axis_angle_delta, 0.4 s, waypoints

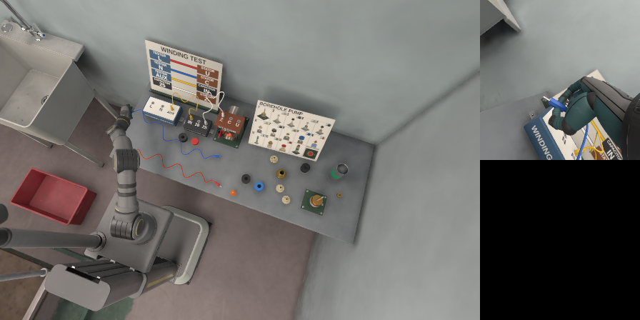R 581 320 131, 45 4 -89, 83 36 43, 3, tips 15 27 90, 15 47 92, 5 38 53. Base. Camera 127 -429 1416, 30 9 -95, 34 -94 2

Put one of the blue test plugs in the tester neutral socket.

position: 5.1 -5.3 3.2; rotation: -0.93 -0.33 0.18 28.8; gripper: 0.0; thumb: 0.1 0.5 -0.2; index: 0.1 -0.5 -0.3; middle: 0.0 0.0 0.0
base: 0.0 0.0 0.0
